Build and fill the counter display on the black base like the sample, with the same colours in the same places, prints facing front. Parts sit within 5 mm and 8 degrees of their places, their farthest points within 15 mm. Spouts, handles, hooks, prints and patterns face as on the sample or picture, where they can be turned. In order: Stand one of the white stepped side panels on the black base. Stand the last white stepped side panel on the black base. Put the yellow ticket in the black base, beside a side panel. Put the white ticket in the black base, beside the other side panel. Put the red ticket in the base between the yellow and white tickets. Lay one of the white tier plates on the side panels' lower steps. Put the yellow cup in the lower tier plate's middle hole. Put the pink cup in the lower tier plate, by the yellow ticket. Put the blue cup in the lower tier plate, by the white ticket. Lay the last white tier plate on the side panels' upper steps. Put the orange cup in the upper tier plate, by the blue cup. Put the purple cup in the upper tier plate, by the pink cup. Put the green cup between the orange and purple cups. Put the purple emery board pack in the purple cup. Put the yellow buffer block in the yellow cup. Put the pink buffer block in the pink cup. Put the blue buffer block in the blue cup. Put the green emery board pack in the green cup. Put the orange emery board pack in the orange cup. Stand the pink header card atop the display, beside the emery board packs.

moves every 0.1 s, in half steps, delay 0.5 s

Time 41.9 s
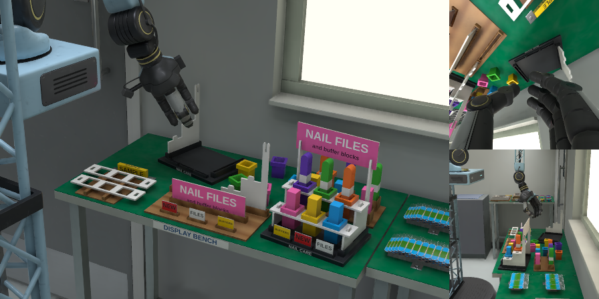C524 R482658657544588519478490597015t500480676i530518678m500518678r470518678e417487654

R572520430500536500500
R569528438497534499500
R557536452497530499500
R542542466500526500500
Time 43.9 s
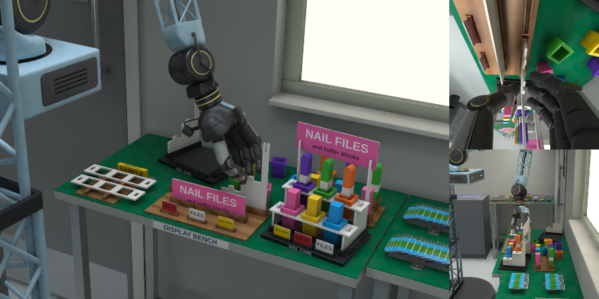C524 R515679622546588485543493590015t500480676i530518678m500518678r470518678e447512660

R501504497t500504500i500495500m500495500r500495500
R502500499t500504500i500495500m500495500r500495500
Rt500504500i500495500m500495500r500495500
Rt500504499i500497499m500498499r500498499
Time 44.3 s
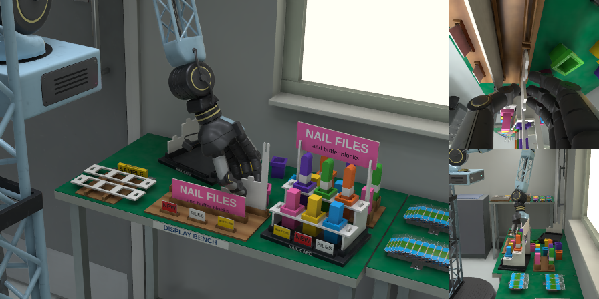C524 R515687622546588486543493590009t500482676i530515678m500514678r470514678e450519661

Rt500514493i500493496m500493496r500493496
Rt500524487i500488494m500488494r500488494
Rt500526485i500486493m500487493r500487493
R500498500t500525486i500486494m500486494r500487494
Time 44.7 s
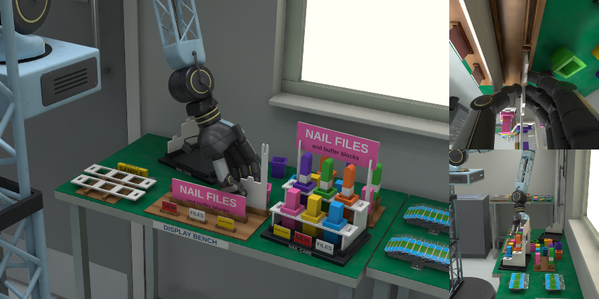C524 R515687622546588486543492590002t500485676i530510679m500510679r470509679e451519661

R500486500t500525487
R500470500
R498458501500492500500
R498450505500482500500
R498446514500474500500
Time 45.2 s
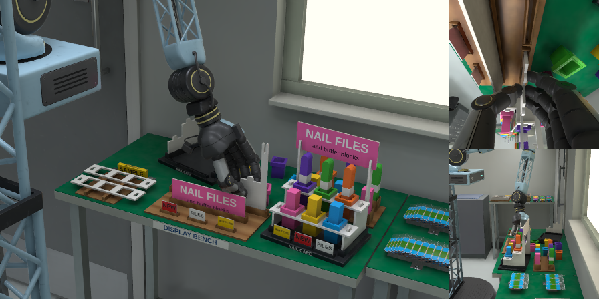C524 R515687622546588486543492590000t500487675i530509677m500509677r470508677e451519661

R496446526500466500500
R495452537500464500500
R495458546500464500500
R494468553500464500500
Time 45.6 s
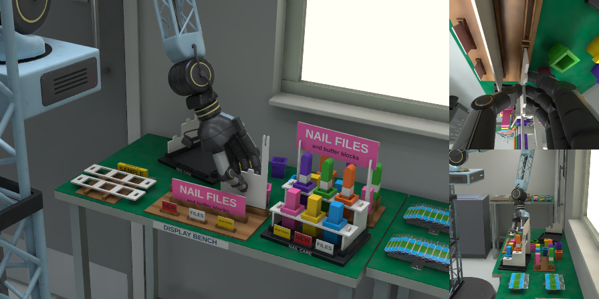C524 R515680622546588488539492592000t500487675i530509678m500509677r470508677e450511658

R492476554500464500500
R492482559500464500500
R491488561500464500500
R489492562500466500500
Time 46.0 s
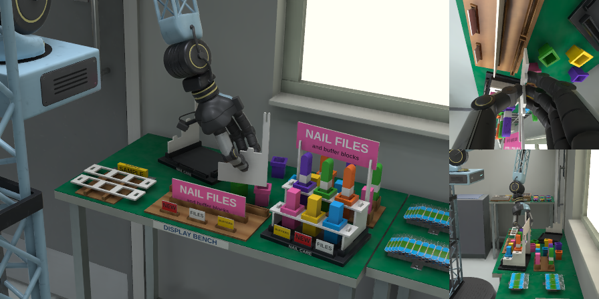C524 R514670629548588500515492599000t500487675i530509678m500509677r470508677e447499653

R489496562503466501500
R491500561503464501500
R492506561500464500500
R490512560500464500500
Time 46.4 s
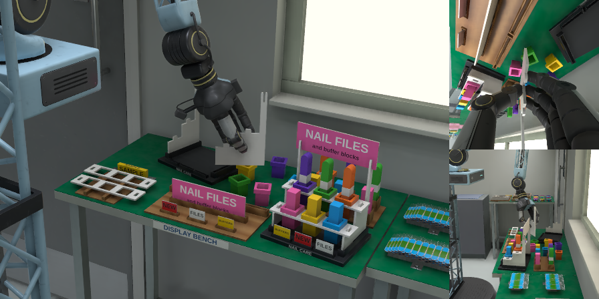C524 R512665641546588512488493599000t500487675i530509678m500509677r470508677e446494651

R489518558501464502500
R494526553503464501500
R496534548502464499500
R493542538500466500500
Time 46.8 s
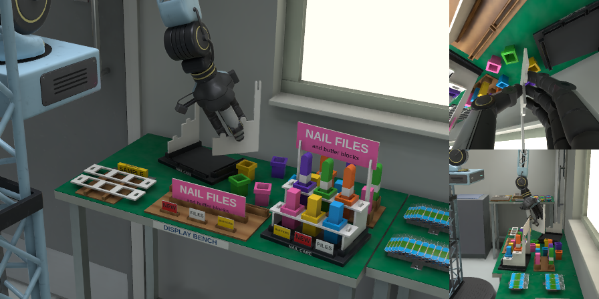C524 R510664655541588524462492592000t500487675i530509678m500509677r470508677e447493650

R495542528501470502500
R500534513501478502500
R502522505503486501500
R500510500
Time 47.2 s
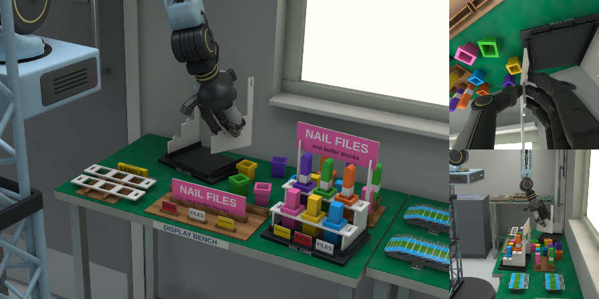C524 R508669668533588534439492579000t500487675i530509678m500509677r470508677e452498651

R499502498500498500500
hold
R500500500
hold
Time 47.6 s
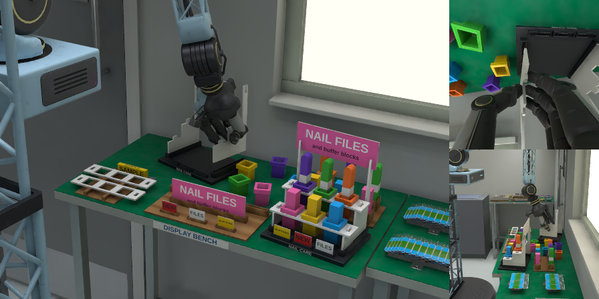C524 R507678673525588540424492565000t500487675i530509678m500509677r470508677e458505651

R501508502
R499518503500498500500
R499522503
R500522500
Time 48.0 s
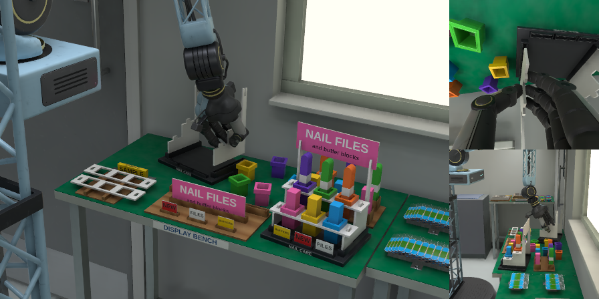C524 R507678673524588540424492564000t500487675i530509678m500509677r470508677e459506651

R500520500
R500520500
R500520500
R499522498
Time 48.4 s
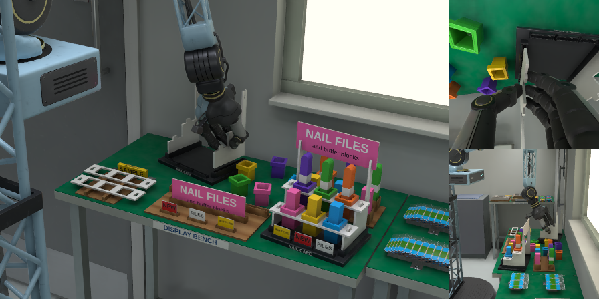C524 R507681674524588540423492563000t500487675i530509678m500509677r470508677e459509653

R499522498
R500520500
R499520498
R499518498
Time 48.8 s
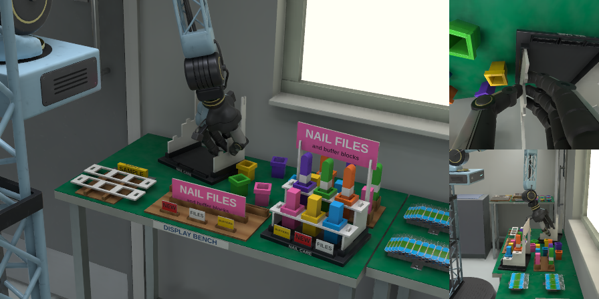C524 R507686674524588541423492563000t500487675i530509677m500509677r470508677e460513654

R499510498
R499502498
R499502498
hold
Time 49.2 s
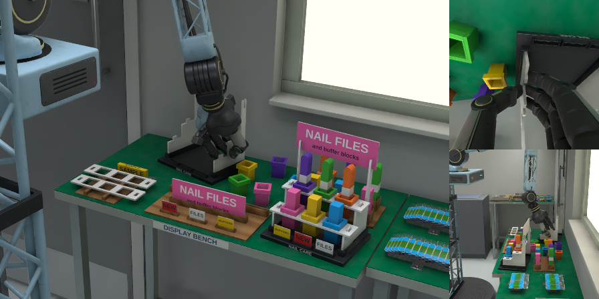C524 R507687674524588541423492563000t500487674i530509677m500509677r470509677e460515655

hold
Rt500513494i500493497m500493497r500493497
R500504500t500500499i500499500m500499500r500499500
Rt500499500i500501500m500501500r500501500
